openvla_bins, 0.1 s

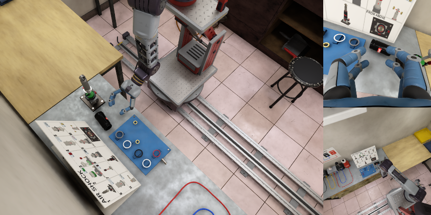R -209 -2 1114, -61 76 24, -78 -62 -5, 45, tips 19 -32 146, 18 29 146, -18 29 146, -18 -29 146. Base. Camera 1907, 6 -43 -90

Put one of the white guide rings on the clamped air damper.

132 141 125 125 131 143 101 128 128 128 128 128 128 128 128 128 128 128 128 128 128 128
